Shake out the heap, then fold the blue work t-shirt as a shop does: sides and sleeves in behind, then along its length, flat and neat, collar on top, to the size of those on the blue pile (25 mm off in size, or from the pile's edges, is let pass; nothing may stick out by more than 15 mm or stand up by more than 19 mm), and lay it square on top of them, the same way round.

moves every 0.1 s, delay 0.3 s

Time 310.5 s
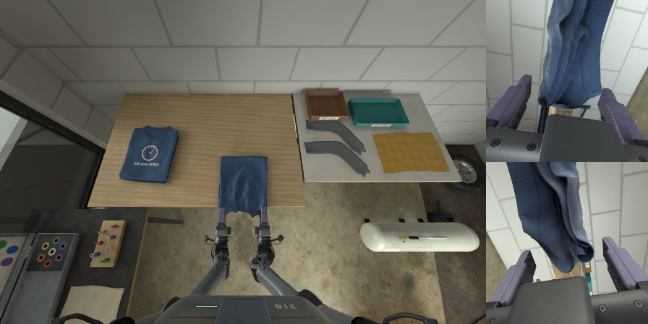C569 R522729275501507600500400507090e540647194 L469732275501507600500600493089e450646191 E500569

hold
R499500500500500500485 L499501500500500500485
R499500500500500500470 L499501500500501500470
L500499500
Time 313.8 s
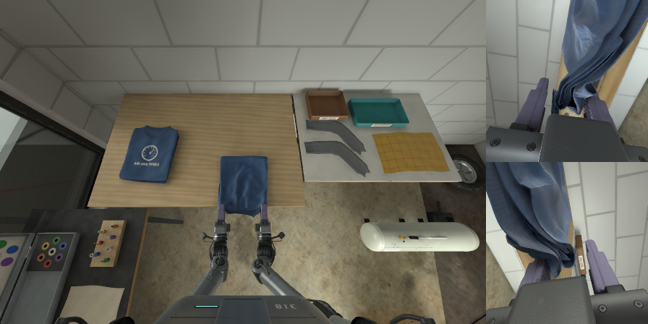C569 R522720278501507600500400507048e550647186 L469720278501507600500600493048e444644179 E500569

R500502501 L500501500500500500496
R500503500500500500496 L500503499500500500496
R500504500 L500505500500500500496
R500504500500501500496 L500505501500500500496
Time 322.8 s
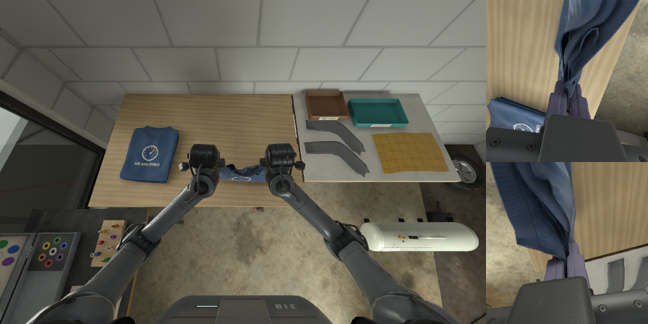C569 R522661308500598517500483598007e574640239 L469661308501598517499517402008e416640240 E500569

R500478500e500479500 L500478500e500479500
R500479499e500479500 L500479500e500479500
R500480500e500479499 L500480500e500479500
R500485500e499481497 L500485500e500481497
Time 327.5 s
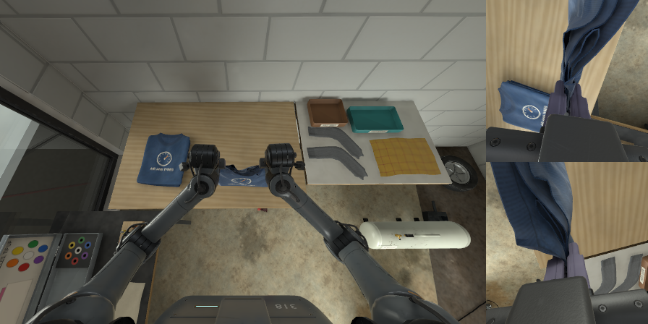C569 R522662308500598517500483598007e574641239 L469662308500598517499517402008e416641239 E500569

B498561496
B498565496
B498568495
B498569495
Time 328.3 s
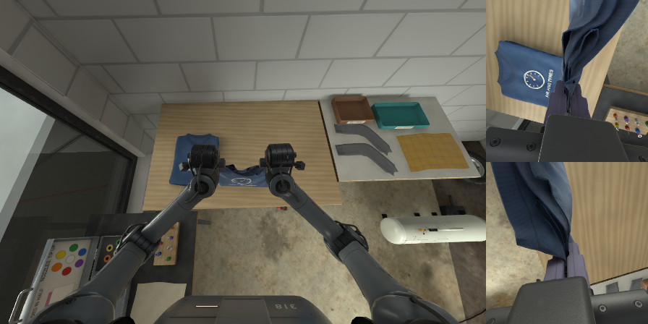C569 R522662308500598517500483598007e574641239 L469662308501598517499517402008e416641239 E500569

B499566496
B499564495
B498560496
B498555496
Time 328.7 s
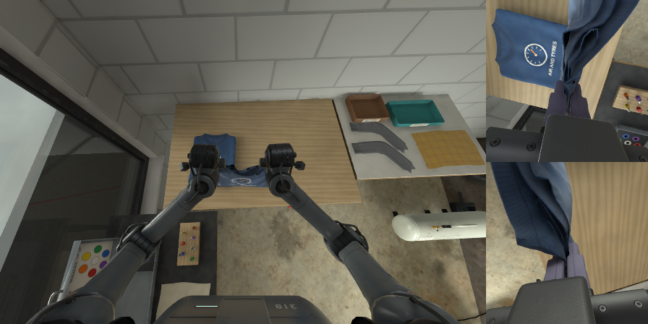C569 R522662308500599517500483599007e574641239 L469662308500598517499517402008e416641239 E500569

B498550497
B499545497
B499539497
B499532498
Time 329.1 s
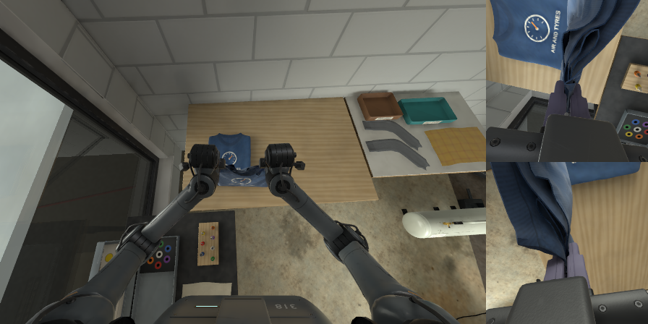C569 R522662308500598517500483598007e574641239 L469662308501598517499517402008e416641239 E500569

B499526498
B500519499
B500511499
hold
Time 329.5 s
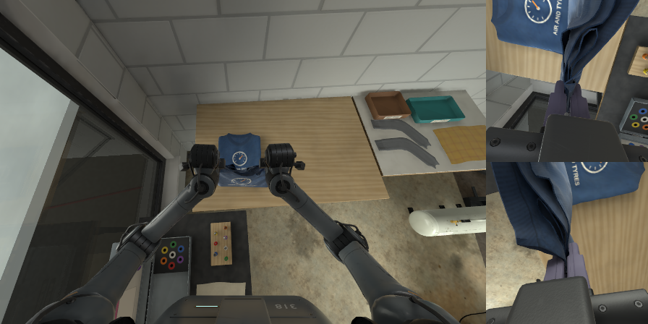C569 R522662308500599517500483599007e574641239 L469662308501598517499517402008e416641239 E500569

L501500499
hold
hold
hold
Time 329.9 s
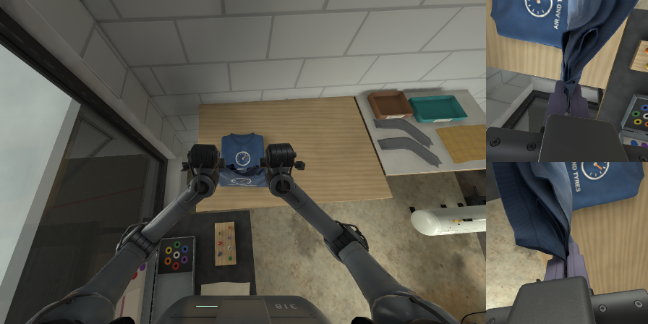C569 R522662308500598517500483598007e574641239 L469662308501598517499517402008e416641239 E500569

hold
hold
hold
hold
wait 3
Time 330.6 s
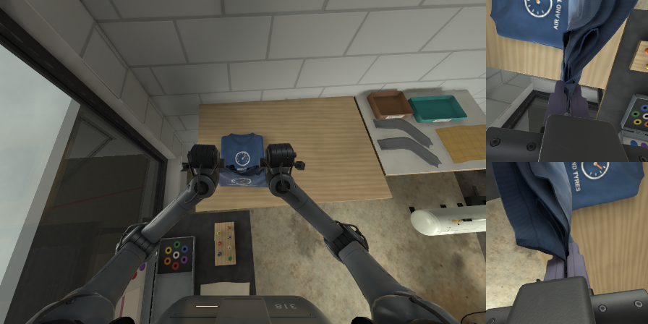C569 R522662308500598517500483598007e574641239 L469662308501598517499517402008e416641239 E500569

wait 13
R500505501 L499505500
R500510503 L498510501
R501514504 L498514503
R501516507 L498516506
R500516509 L498516508
R499515511499501500500 L498514512499500500500
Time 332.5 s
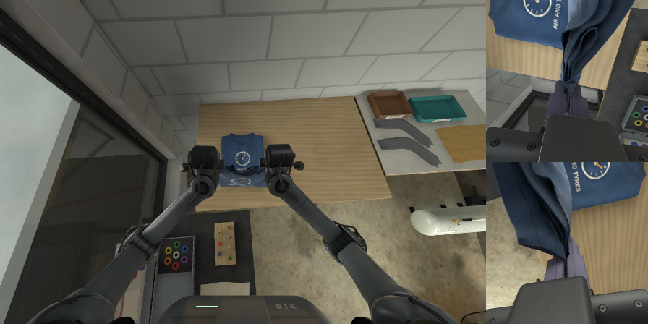C569 R522666309500599517500483599007e573642237 L468666309501598517499517402008e417642237 E500569

R499513513 L498513515
R500512514499500500500 L499513515499500501500
R500512514498500500500 L499513515498500501500
R500512515498500500500 L499511516498500500500
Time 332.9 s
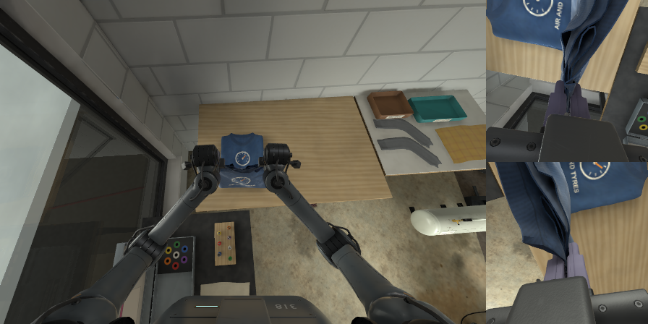C569 R522673314500599516501484599007e567644236 L468672313501599516499516401008e422644236 E500569

R500511515 L500510516
R500511515499500500500 L500511516499500500500
R500511515498500500500 L499511516498500500500
R500510515498500500500 L499511516498500500500
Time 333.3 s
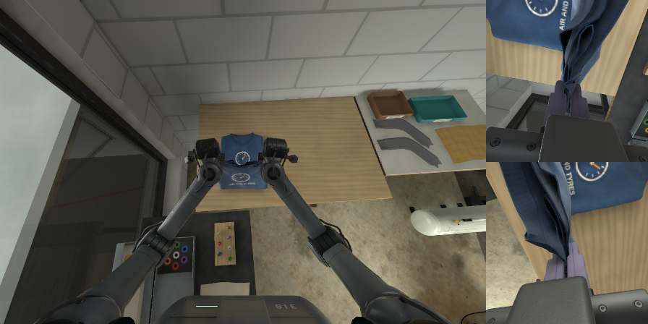C569 R522678320500599514501486599007e560643238 L467678320500599514499514401008e429644238 E500569

R499511514498500500500 L500511516
R499511515 L500511515499500500500
R500509514499500500500 L499510514498500500500
R500508512498500500500 L500508513
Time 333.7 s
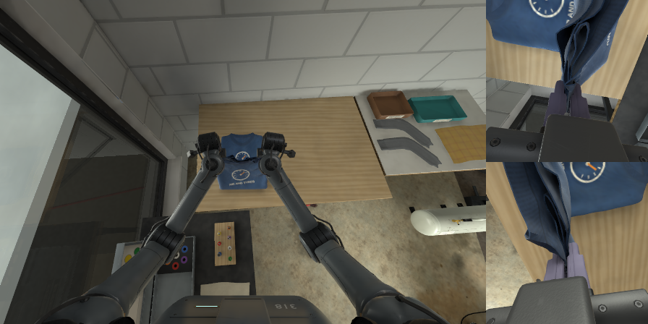C569 R522683327500599511501489599007e553642241 L467683327500599511499511401008e436643241 E500569

R500507509 L500506510499500500500
R500505507 L499505507
hold
hold
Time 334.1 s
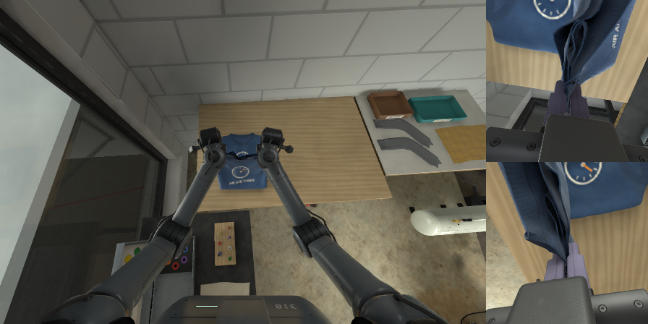C569 R522687333500600509500491600007e548640245 L467687333500600509499509400008e442640245 E500569

hold
hold
R500500500 L500500500
hold
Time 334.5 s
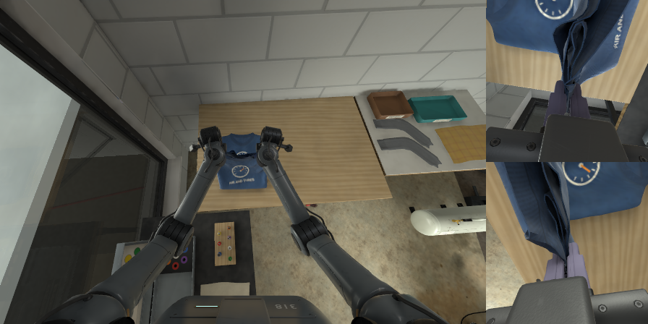C569 R522688333500600509500491600007e547640245 L467688334500600509499509400008e442640246 E500569

hold
hold
hold
hold
R500500500
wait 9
R500500503499500500500 L500500503499500500500
R500500506 L500500506
R500499510499501500500 L499499510499500500500
R499499511498501500500 L498500511
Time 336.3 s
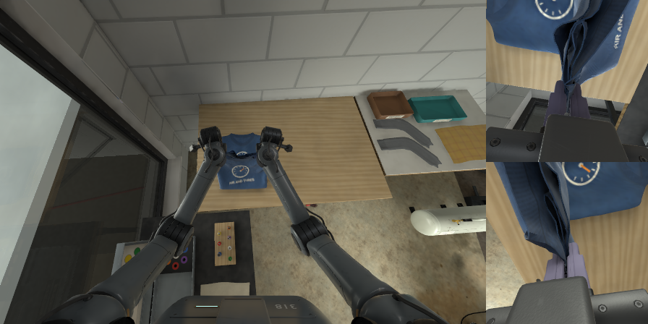C569 R522688333500600509500491600007e547639245 L467688334500600509499509400008e442640246 E500569

R498500512 L499500513499500500500
R499500512499500500500 L499500512498500500500
R500500511498500500500 L499499512498500500500
R499499512 L499500513
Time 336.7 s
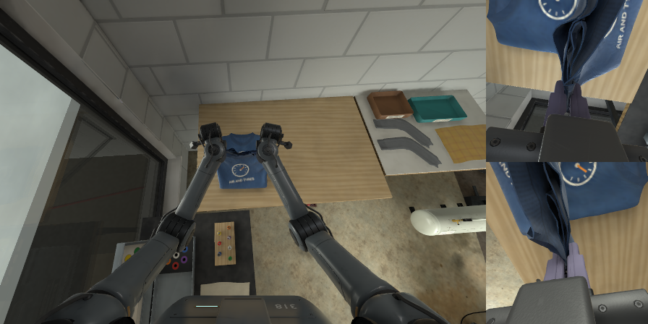C569 R522688338500600507501493600007e544636250 L467688338500600507499507400008e445637250 E500569

R499500512499500500500 L499500513499500500500
R499500510498500500500 L499500511498500500500
R499499508 L499499508
R499500506 L500499506
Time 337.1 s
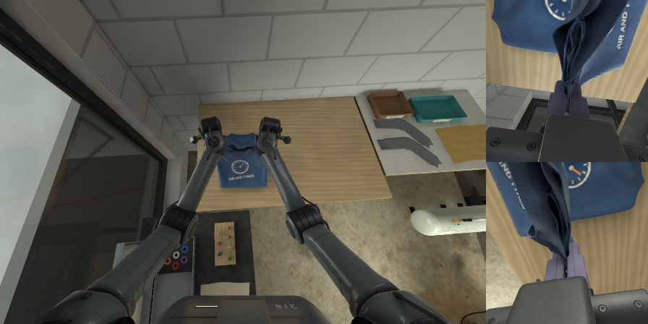C569 R522688343500600505501495600007e542633255 L466688344500600505499505400008e447633256 E500569

hold
L500500501
hold
hold
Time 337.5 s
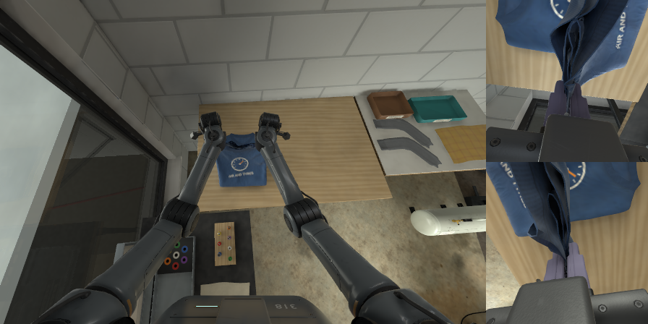C569 R521688346500600504501496600007e540630258 L466688347500600503499503400008e448631259 E500569

hold
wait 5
R500499501 L500500502
R500499503 L499500504499500500500
R500499505499500500500 L499499505
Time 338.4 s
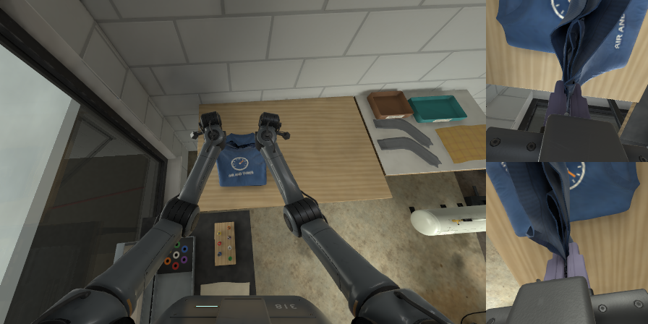C569 R521688346500600504501496600007e540630258 L466688347500600504499504400008e448631259 E500569

R499500506 L500499506
R499499506499500500500 L500499507
R500499505 L500499507499501500500
R500499506 L499500506
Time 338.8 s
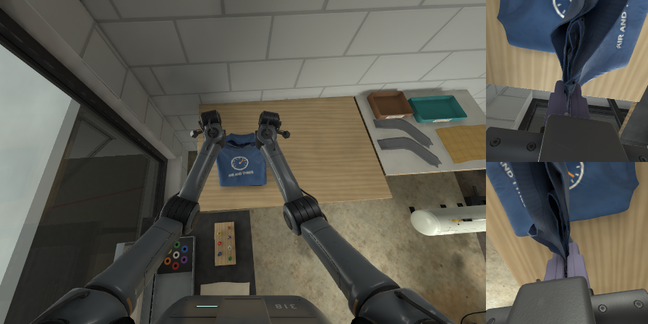C569 R521688348500600503501497600007e540628260 L466688349500600503499503400008e449629261 E500569

R499500505499500500500 L499499506
R499500504 L499500505
R500500503 L500500504e504493506
Le503495505
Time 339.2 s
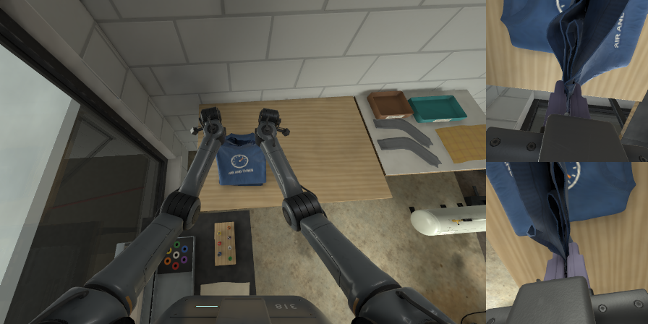C569 R521688350500600502501498600007e539626263 L466688352500600502498502400008e450626264 E500569

hold
hold
hold
hold
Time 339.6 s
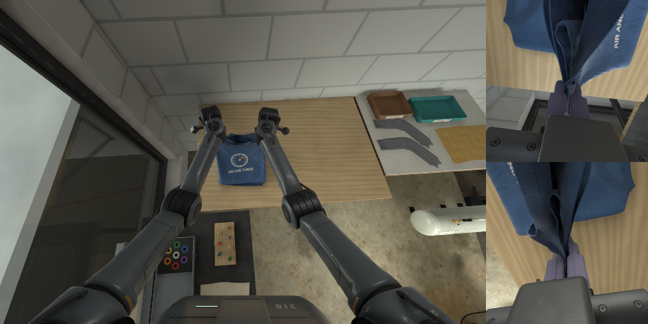C569 R521688351500600502501498600007e538625264 L466688353500600502498502400008e451624265 E500569

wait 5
R500503501 L499504501499499501500
R500507502499501500500e495493506 L500508502498499501500
R500509502498501499500 L500508502
R500508502 L500508502499500500500
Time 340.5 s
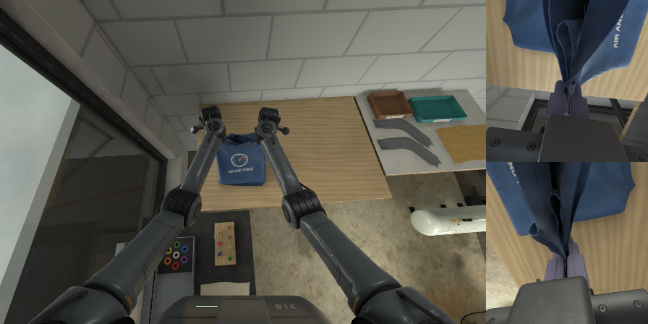C569 R521688351500600502501498600007e538625264 L466689353499600501499501400008e451624266 E500569

R500505501
R500502500
hold
hold
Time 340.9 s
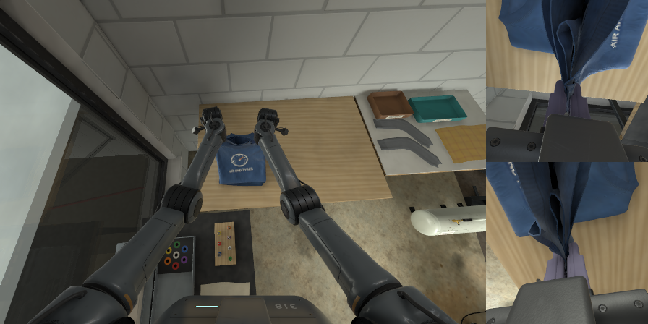C569 R521692352501600500502500600007e537622266 L466692354499600500499500400008e452622268 E500569

L500500500
hold
R500499499 L500500499
R500499498 L500500498 B502500500
R500500497 L500500497
R501500498 L500499498 B503500500
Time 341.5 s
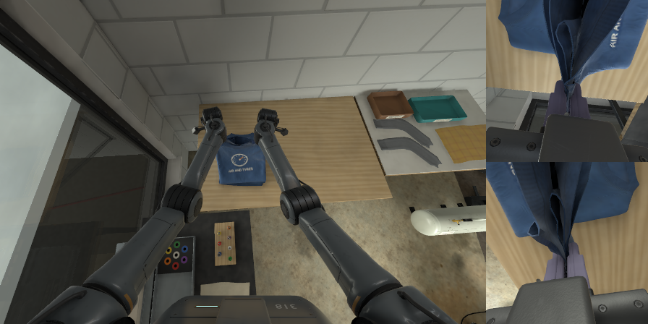C569 R521692352501600500502500600007e537622266 L466692354499600500499500400008e452622268 E500569

R500501496 L500500496 B503500500
R500500496 L500500497 B504500500
R500499496 L500500496 B504500500
R500500496 L500500495 B505500500
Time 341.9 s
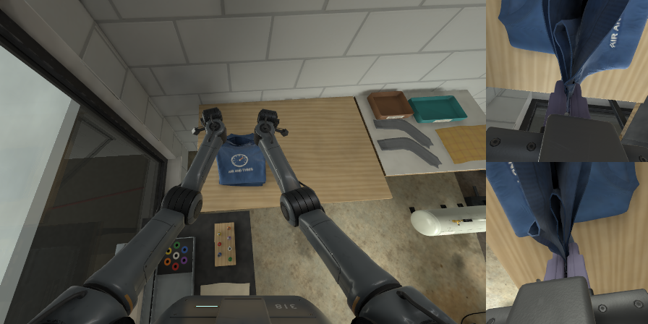C569 R521692351501600500502500600007e537623265 L466692352499600500499500400008e452623266 E500569

R500500495 L500500495 B505500500
R500500494 L500500494 B506500500
R500500493 L500500493 B506500500
R501500493 L500500493 B507500500
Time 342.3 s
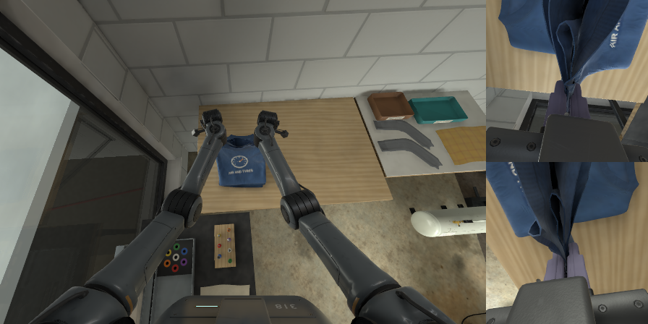C569 R521692349501600500502500600007e537626263 L466692350499600500499500400008e451625264 E500569

R501500492 L500500492 B508500500
R500499493 L500499493 B508500500
R499500491 L499500492 B508500500
R500500491 L499501491 B509500500
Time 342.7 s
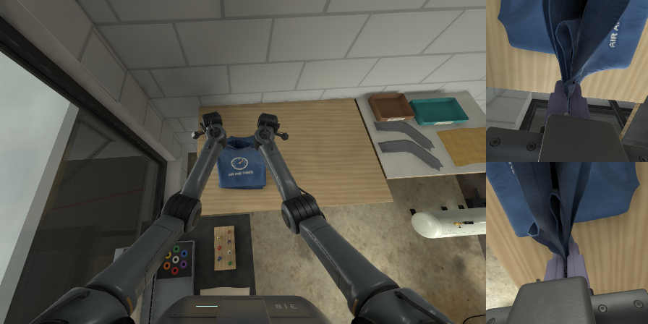C569 R521692345501600500502500600007e539629260 L466692347499600500499500400008e450629261 E500569

R500500490 L500500490 B510500500
R500500491 L501499490 B510500500
R501501489 L500500490 B510500500
R501500489 L499501489 B511500500
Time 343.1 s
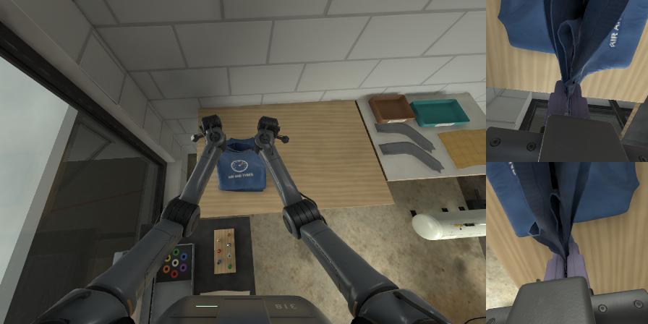C569 R521692341501600500502500600007e540632256 L466692343499600500499500400008e448632257 E500569

R500499489 L500500489 B512500500
R500500489 L500500488 B512500500
R500500487 L500500488 B512500500
R499500487 L500500487 B512500500
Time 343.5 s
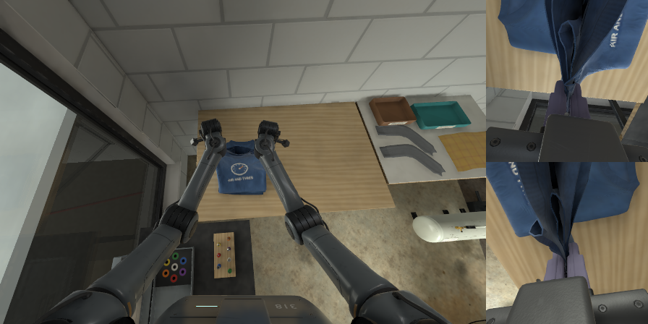C569 R521692337501600500502500600007e542635252 L466692339499600500499500400008e446635253 E500569

R500500488 L500499487 B513500500
R501500486 L500500486 B514500500
R501500486 L500500487 B514500500
R500500486 L500500486 B514500500
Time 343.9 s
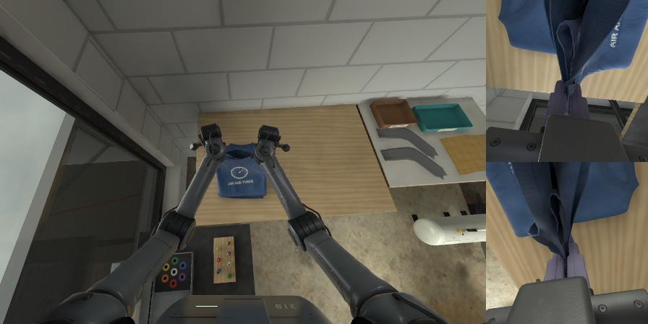C569 R521692331501600500502500600007e545638247 L466692333499600500499500400008e444638249 E500569

R500500486 L500500485 B514500500
R500500485 L500500486 B515500500
R499500485 L500500485 B515500500
R500500485 L500500485 B515500500
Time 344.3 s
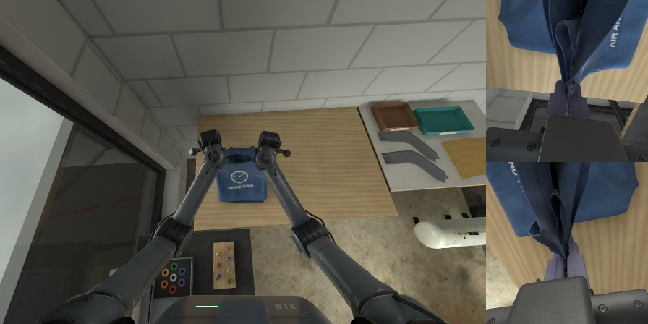C569 R521692325501600500502500600007e548641242 L466692327499600500499500400008e440641243 E500569

R500500484 L500500484 B516500500
R500500484e509504492 L500500484 B516500500
R500500485e509503492 L500500485e491503492 B516500500
R500500483e509503491 L499500484e491503492 B516500501
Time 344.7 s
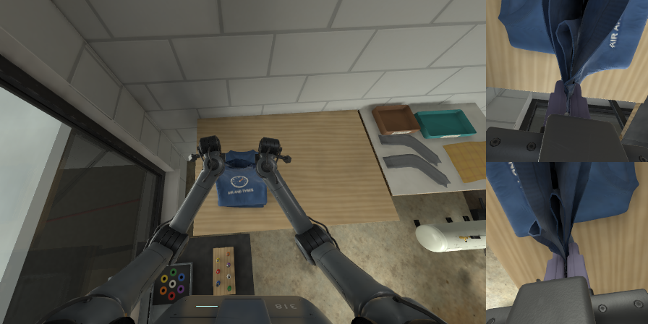C569 R521692318501600500502500600007e552644237 L466692320499600500499500400008e437644238 E500569

R500500484e509503490 L500500484e491503490 B517500501
R500500484e509503490 L500500483e491503489 B517500500
R500500483e510503490 L500500483e491503489 B517500500
R501500482e510503490 L500500483e490503489 B517500500
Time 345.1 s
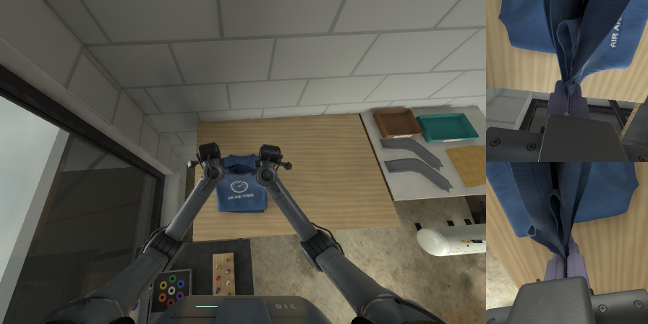C569 R521692311501600500502500600007e556645233 L465692313499600500499500400008e432645234 E500569

R500500483e510503490 L500500483e490503490 B517500500
R500500484e510502491 L500500483e490502490 B517500500
R500500483e510502491 L499500483 B517500500
R500500483e510501490 L500500483 B517500500
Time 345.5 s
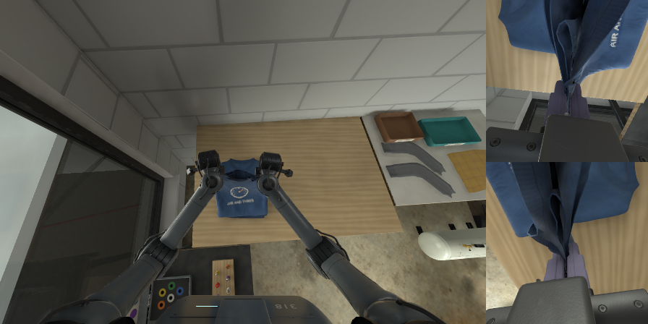C569 R521692303501600500502500600007e561647228 L465692305499600500499500400008e428647229 E500569

R500500482e510501490 L500500483 B517500500
R500500483e510501491 L500500482 B517500500
R500500483e510501491 L500500483 B518500500
R500500482e510500491 L500500483 B518500500
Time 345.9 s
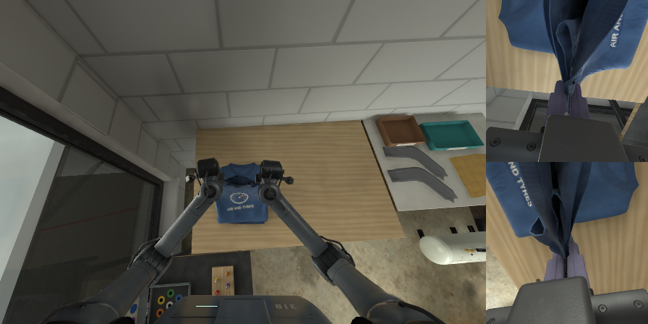C569 R521692295501600500502500600007e565647224 L465692297499600500499500400008e423647224 E500569

R500500483e510500491 L500500483 B517500500
R500500483e510500492 L500500483 B517500500
R500500483e510499492 L500500482 B517500500
R501500484e510499492 L500500484 B517500500
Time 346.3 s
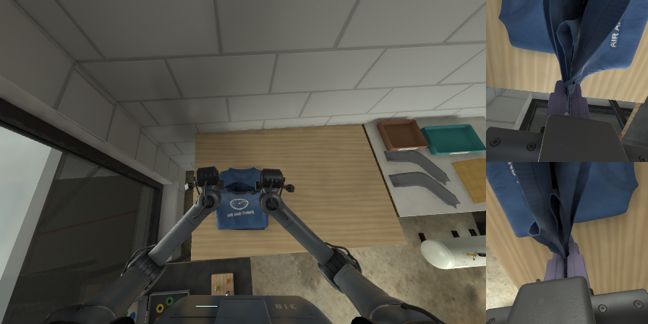C569 R520692288501600500502500600007e570647219 L465692290499600500499500400008e419647219 E500569

R500500483e510499492 L500500483 B517500500
R500500483e510499493 L500500483 B517500500
R500499484e509498493 L500500484 B517500500
R500500483e509498493 L500500484 B516500500
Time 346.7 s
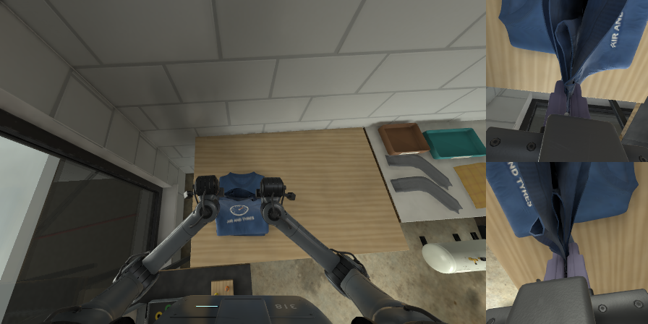C569 R520692280501600500502500600007e574647216 L465692282499600500499500400008e414647215 E500569

R500501483e509498493 L500500484 B516500500
R500500484e509498494 L500500483 B516500500
R500500485e509498494 L500500484 B516500500
R500500484e509498494 L500500485 B516500500
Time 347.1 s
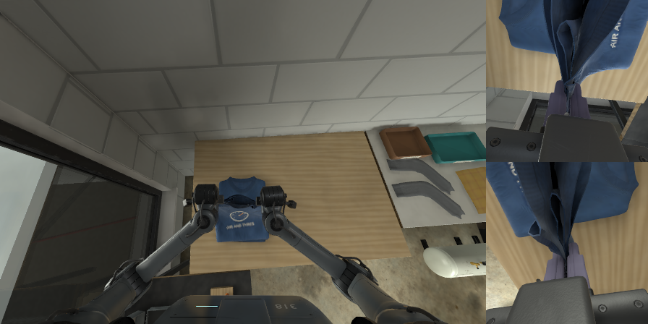C569 R520692273501600500502500600007e579646212 L465692275499600500499500400008e410646211 E500569

R500500484e509498495 L500500485 B515500500
R500499486e508497495 L500500485 B515500500
R500500485e508497495 L500500485 B515500500
R500500486e508497496 L500499486 B515500500
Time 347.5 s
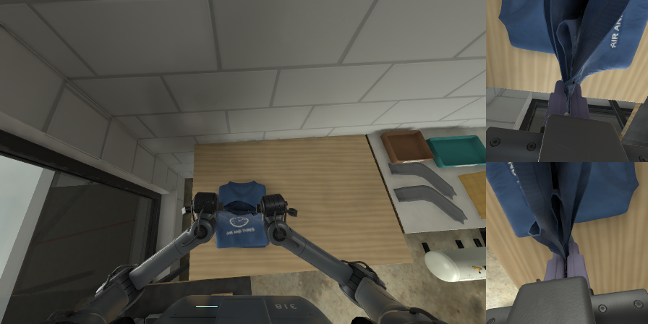C569 R520692266501600500502500600007e583645210 L465692268499600500499500400008e406645208 E500569

R500500486e508498496 L500500486 B514500500
R500500486e508497496 L500500486 B513500500
R500500486e507497497 L500500486 B513500500
R500500487e507497497 L500500487 B513500500
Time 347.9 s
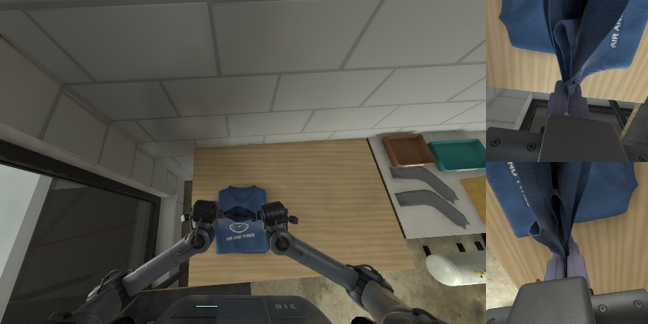C569 R520692260501600500502500600007e587644208 L465692262499600500499500400008e402643206 E500569

R500500488e507498497 L500500488 B513500500
R500500488e507497498 L500500488 B512500500
R500500488e506497498 L500500488 B512500500
R500499489e506497498 L500500488 B512500500
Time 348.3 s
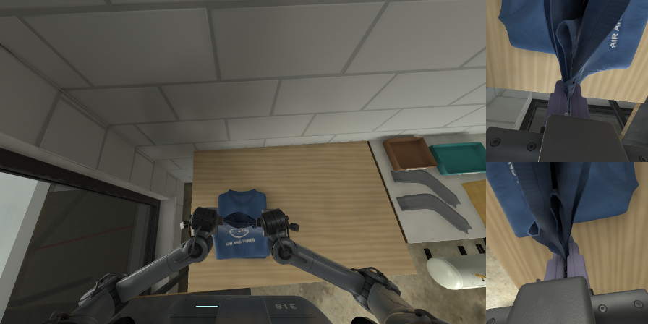C569 R520692254501600500502500600007e590643206 L465692256499600500499500400008e398642204 E500569

R500499489e506498498 L499499489 B511500500
R500500490e506498499 L500499490 B510500500
R500500489e505497499 L500500490 B510500500
R500500491e505497499 L500500491 B510500501
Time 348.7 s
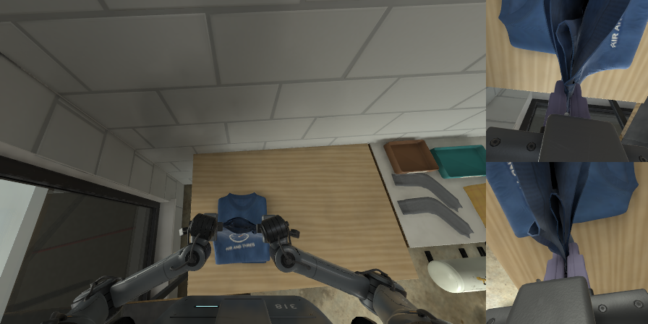C569 R520692249501600500502500600007e593641206 L465692251499600500499500400008e395640203 E500569

R500500491e504498499 L500500491 B509500501
R500500491e504498499 L500500491 B508500500
R500500492e504498500 L500500492 B508500499
R500500493e503498500 L500500493 B508500500
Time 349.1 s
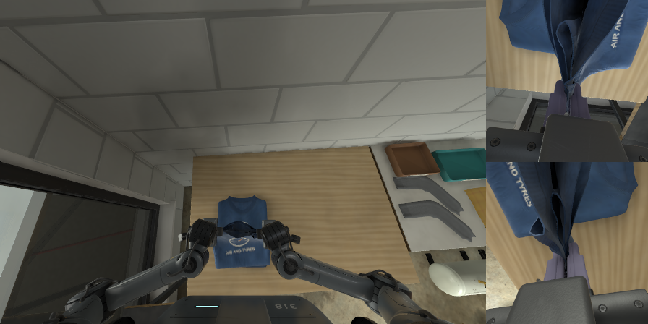C569 R520692244501600500502500600007e595640205 L465692246499600500499500400008e393639202 E500569

R500499494e503498500 L500500494 B507500500
R500500493e503498500 L500500493 B506500500
R500500494e503499500 L500500493 B506500500
R500500495e503499500 L500499495 B505500500
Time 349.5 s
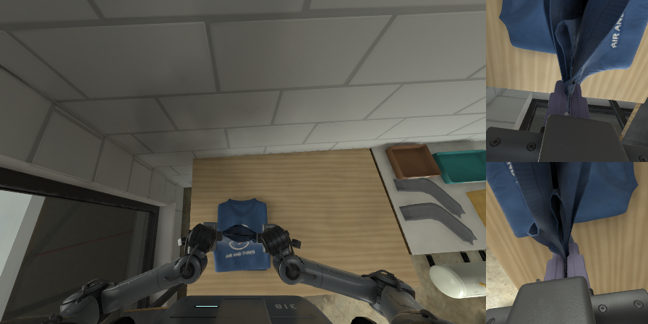C569 R520692241501600500502500600007e597639206 L465692243499600500499500400008e391638202 E500569

R500500495e502499500 L500499496 B505500500
R500500495e502499499 L500500496 B504500500
R500499497e501499499 L500500497 B504500500
R500500496e501499500 L500500496 B503500500
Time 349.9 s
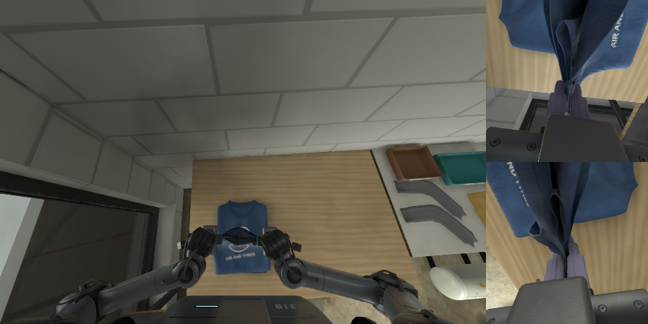C569 R520692239501600500502500600007e598638206 L465692241499600500499500400008e389637202 E500569

R500500497e501499500 L500500497 B502500500
Re501500500 L500500498 B502500500
R500500498 L500500499
hold
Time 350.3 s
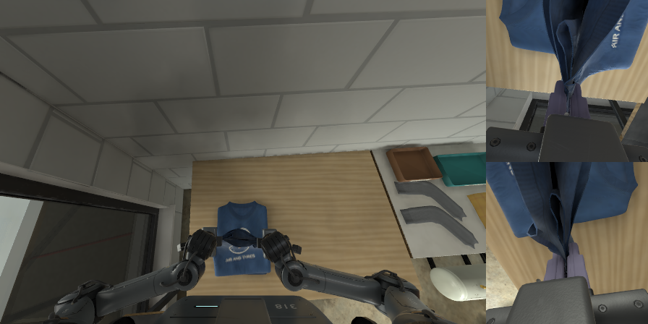C569 R520692237501600500502500600007e599638206 L465692239499600500499500400008e389636202 E500569

hold
L500500499
hold
hold
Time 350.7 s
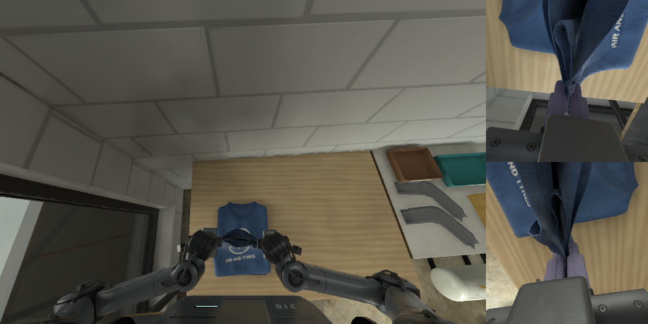C569 R520692237501600500502500600007e599638206 L465692239499600500499500400008e388636202 E500569

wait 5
R500503504498500500500 L500503504498500500500
R500507508497500500500 L500507508497500500500
R501510511495500500500 L501510512495500500500
R501513514494500500500 L501512515494500500500
